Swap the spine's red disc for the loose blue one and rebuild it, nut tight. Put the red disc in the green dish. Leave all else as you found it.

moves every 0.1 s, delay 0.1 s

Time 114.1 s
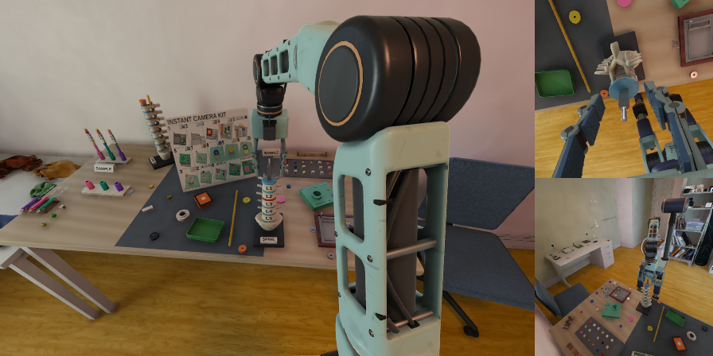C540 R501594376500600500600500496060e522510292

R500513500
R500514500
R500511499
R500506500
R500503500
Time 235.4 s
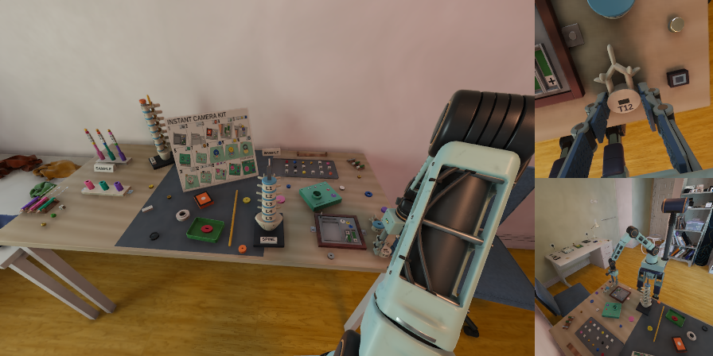C540 R605664349500600500600500493042e567529306

R488469501500499500500
R479462504
R472459507
R468458508
R467458509
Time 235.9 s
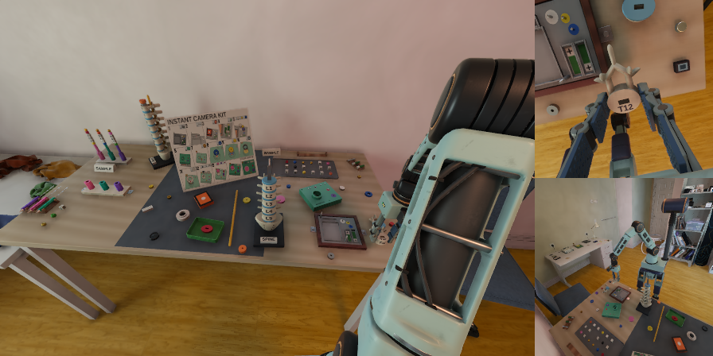C540 R595645351501600500600499493042e557518299

R467460510
R467460512500499501500
R466460514
R466461515
R466462515
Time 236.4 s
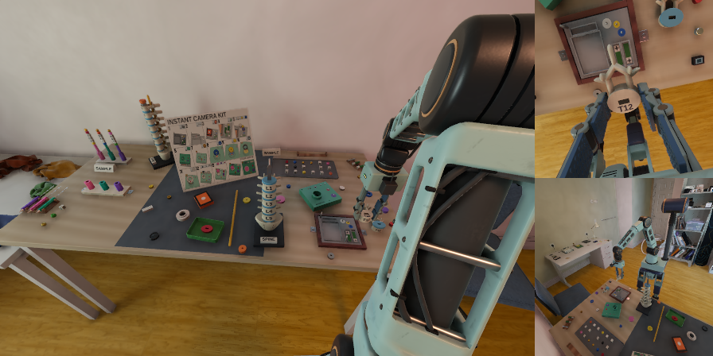C540 R576623358500600500600500494042e545510289

R466462516499499500500
R466463517
R465463518
R465464518
R463464517
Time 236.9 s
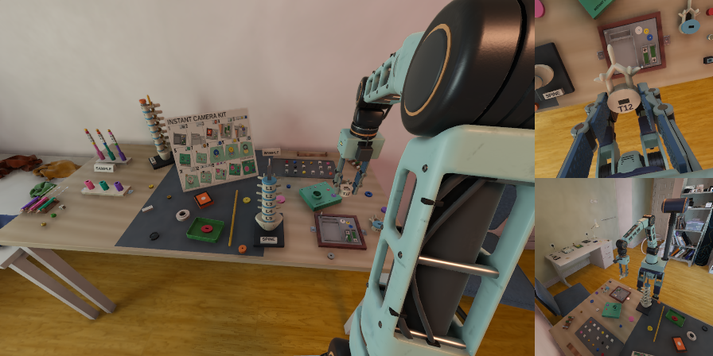C540 R558602367500600499600500495042e538507286

R462466517
R462467515
R460468513
R458467512501499500500
R457468509
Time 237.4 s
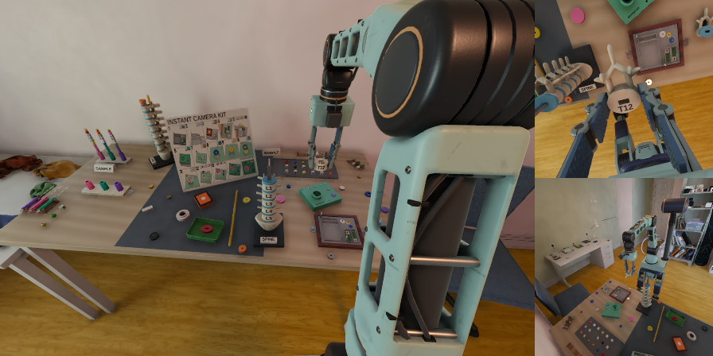C540 R539585374500600499600500495042e533508288

R457470506
R455471503
R456472501
R457474498
R461478496
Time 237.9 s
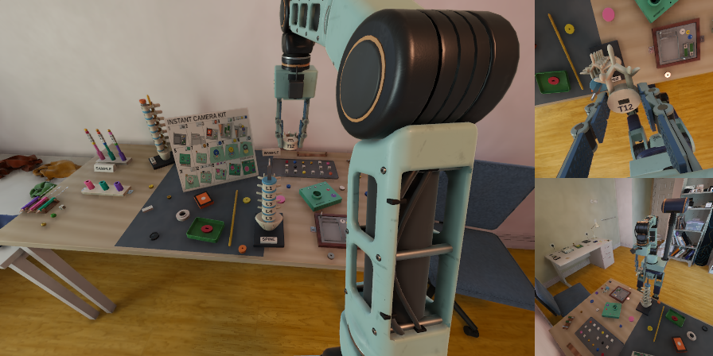C540 R513567377501600500600499496042e527509291

R469484496
R477489496
R487498498
R496504499
R500505500
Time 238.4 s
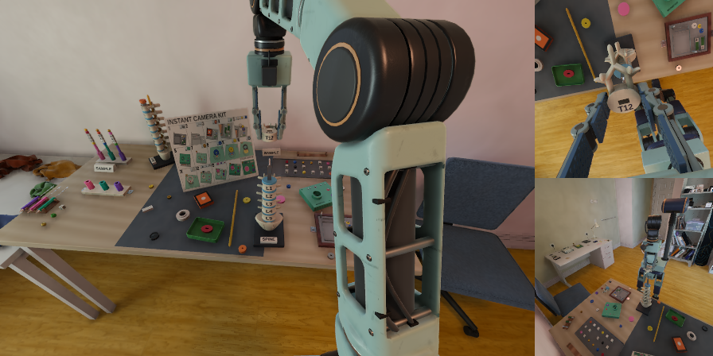C540 R500562376500600500600500496042e522511293

hold
hold
R500508500
R500516500500499500500
R500523500
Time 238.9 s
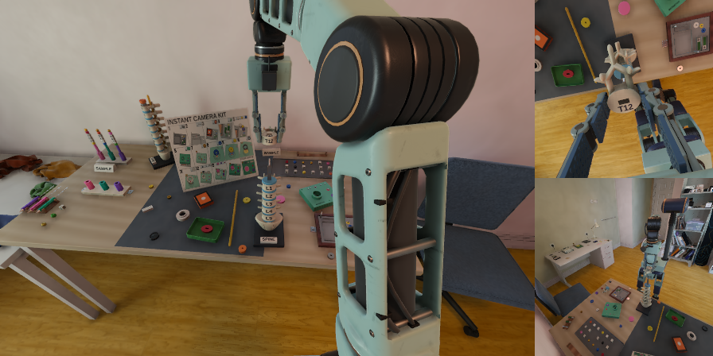C540 R500565376500600500600500496042e522510292

R500526500
R500525500
R500520500
R500513500
R500507500
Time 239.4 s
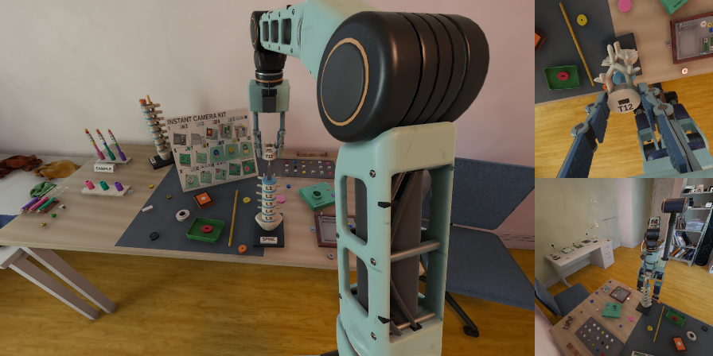C540 R500577376500600500600500497042e523510291

R500503499
hold
R500500500
hold
hold
R500504501498499500500
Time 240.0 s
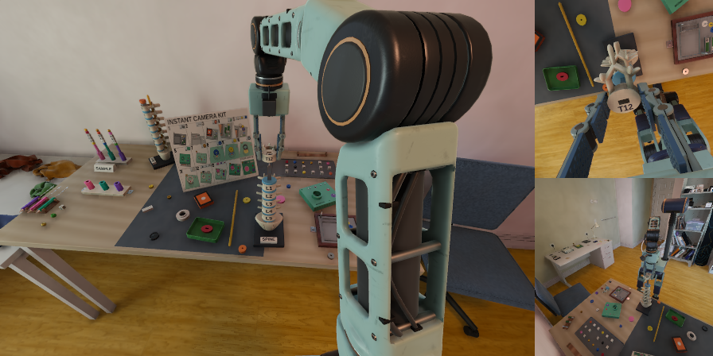C540 R500578376500600500600500497042e523510291

R500509501497499500500
R500513502497500500500
R500512501
R500509501
R501506501
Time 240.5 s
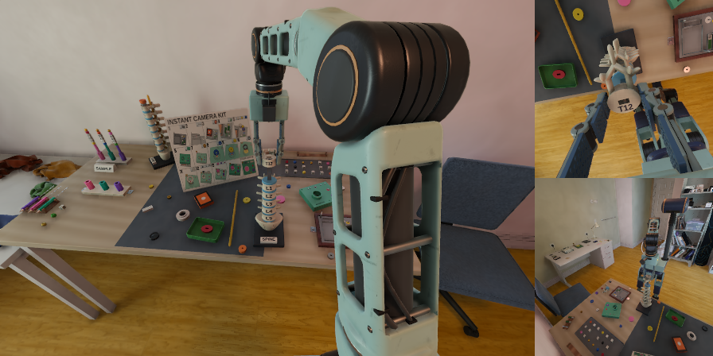C540 R500583376500600496600500498042e522511294

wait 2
R500500501
hold
R500501501
R500506500501500500500
R500512500503500500500
R500519499
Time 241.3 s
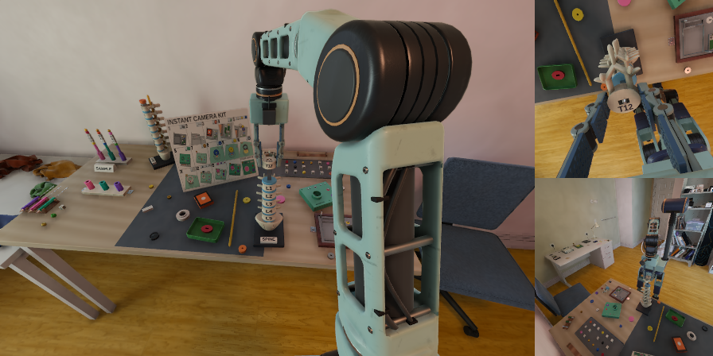C540 R500585376500600497600500498042e523511294

R500523499502500500500
R500522500
R500517500
R500511500
R500507500
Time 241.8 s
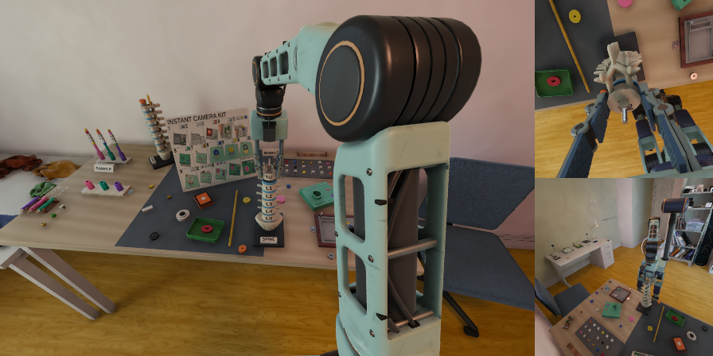C540 R500596376500600500600500497042e523510293

hold
hold
hold
R500501500
R500503500
R500505500
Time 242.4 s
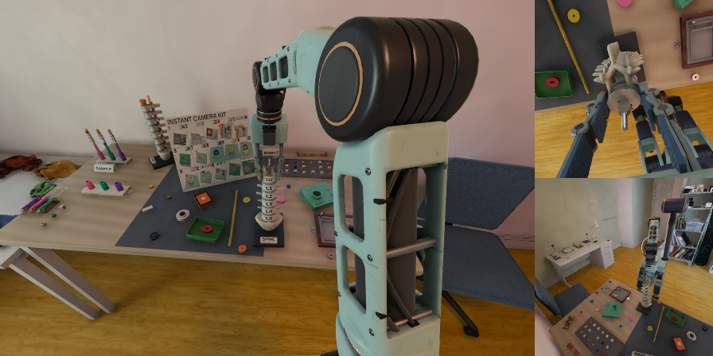C540 R500598376500600500600500497042e523511293

R500500500
hold
hold
hold
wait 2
R500500500500500500514
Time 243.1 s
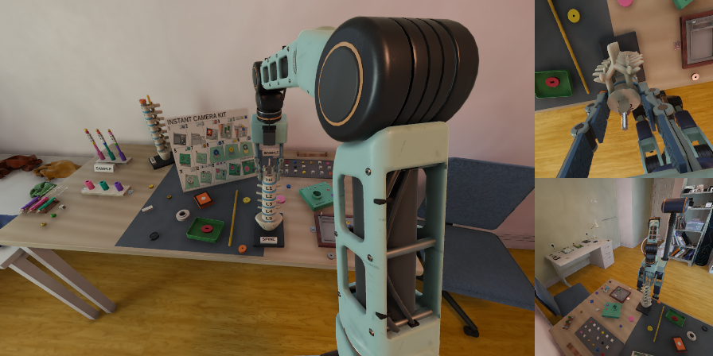C540 R500598376500600500600500497042e523511293

hold
hold
hold
R500499500
R500493500
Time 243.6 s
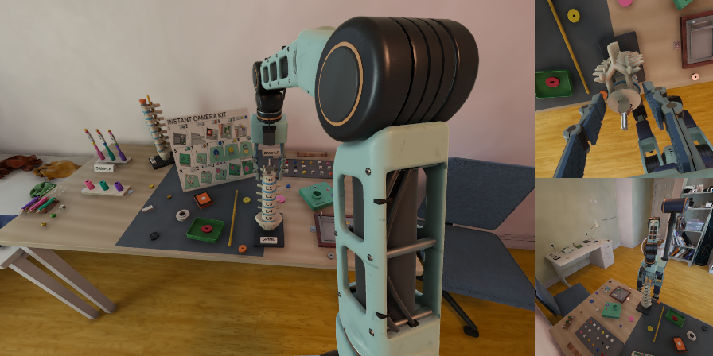C540 R500598376500600500600500497057e523511293

R500483501
R500469502
R501458504500501500504
R505458510
R511466516499501500500
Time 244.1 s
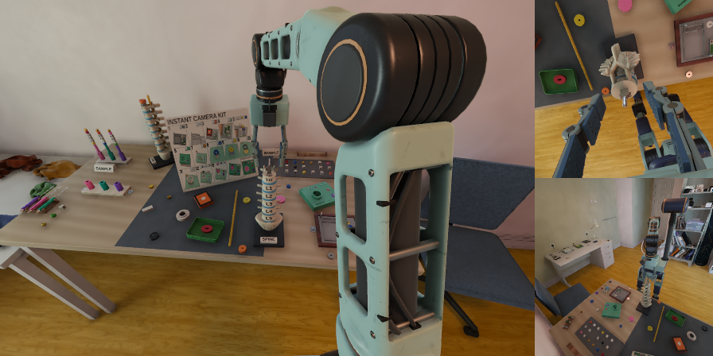C540 R501583377500600501600500497061e523510292

R524483521499502500500
R535500522
R544513519500502500500
R547521516500502500500
R548526512500503500500
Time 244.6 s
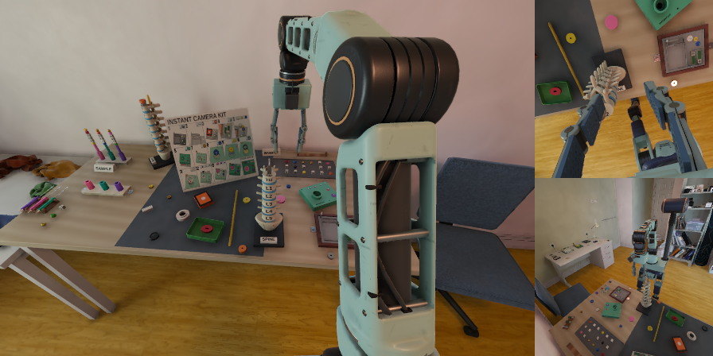C540 R518580387500600500600500494061e526514300

R547528508501503500500
R547529505501503500500
R547529503
R547530502500502499500
R547530500500503499500
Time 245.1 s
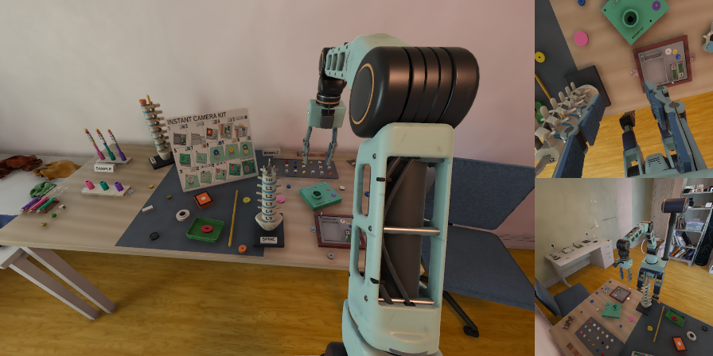C540 R543595390499600500599501489061e535516303

R546531498500503500500
R545530497500503500500
R546530496500503499500
R546530495501503499500
R546531493501503500500
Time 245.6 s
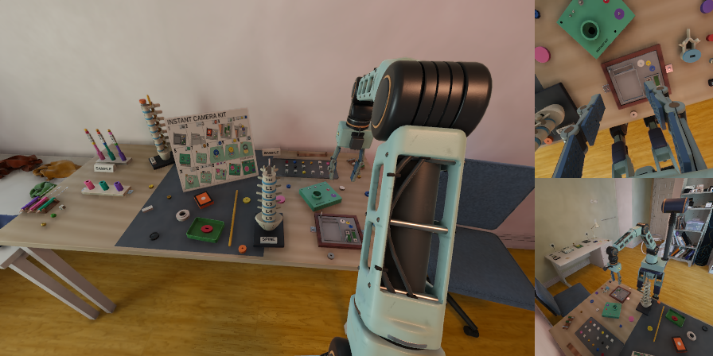C540 R568611388500600500599500484061e544520307

R545530492500503500500
R544530491500503500500
R544531490
R544532488500502499500
R542533488500503499500
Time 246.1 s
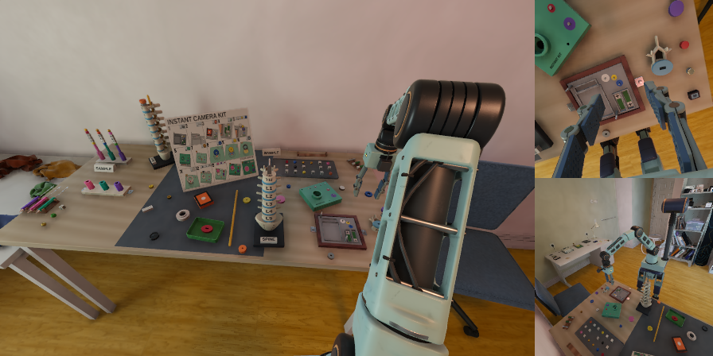C540 R593628383499600500598501479061e555526310

R538534488
R534535488501502500500
R525534490
R515531494500501499500
R506522497
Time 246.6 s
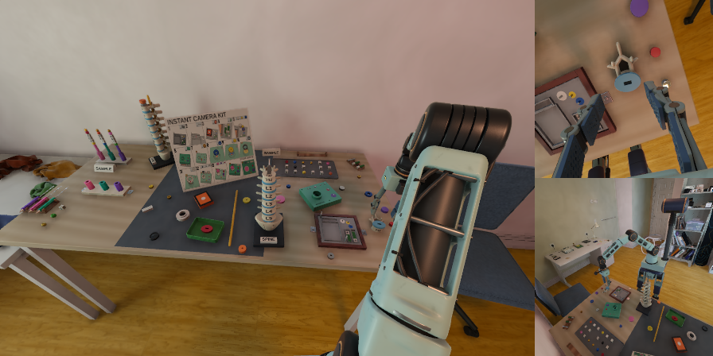C540 R610647377499600500597501475061e566535313

R502514499
R500506500
hold
hold
hold
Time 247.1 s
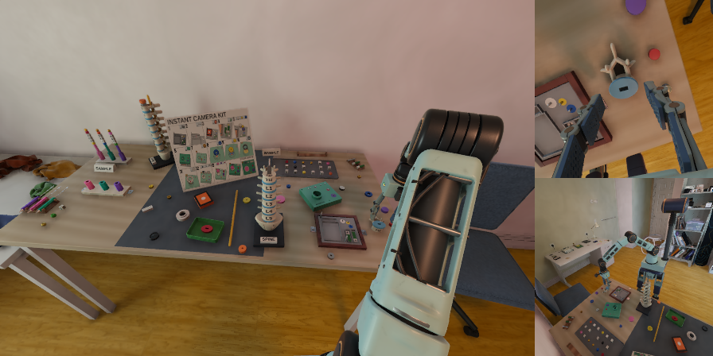C540 R611652377500600500597500475061e568538315

R500506500
R500512500
R500516500
R500516500
R500513500
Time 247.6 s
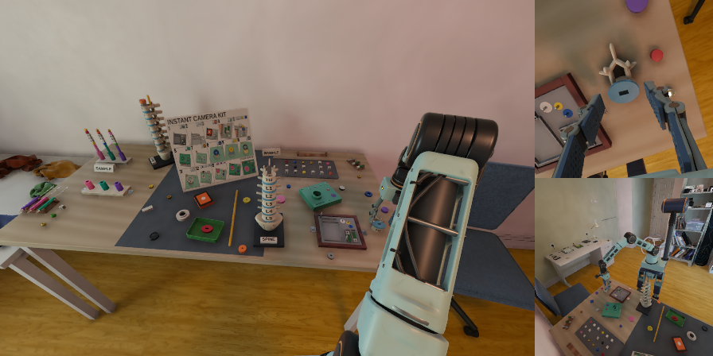C540 R611657377500600500597500475061e569540316

R500508500
R500504500
hold
hold
R500499500500499500480
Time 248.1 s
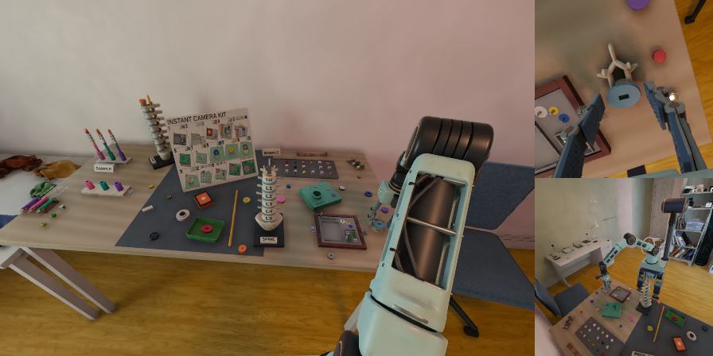C540 R611660377500600500597500475061e569542317

hold
R500500500
hold
hold
hold
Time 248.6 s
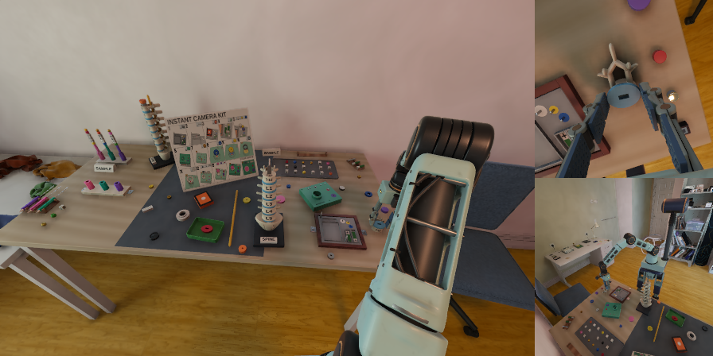C540 R611660377500600500597500476047e569542317

R500499500500500500493
R500494500500500500504
R499487500
R495481500
R490477500500499500500
R479472499500497501500
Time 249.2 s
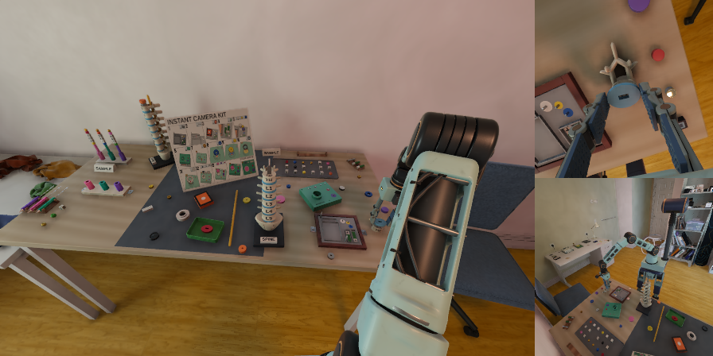C540 R610655377500600500597500476047e568539316

R469467499500497501500
R463464499499497500500
R461463499499497500500
R461464500499497500500
R462464500499497500500
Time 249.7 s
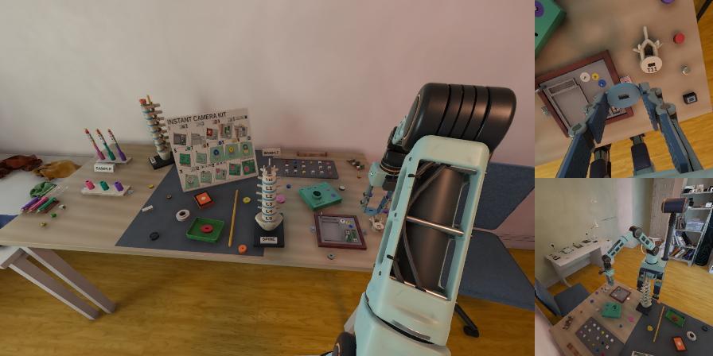C540 R594638377500600500598500481047e557526309

R462465502
R461464503500498501500
R460465503500497501500
R460466504
R459467507499498500500
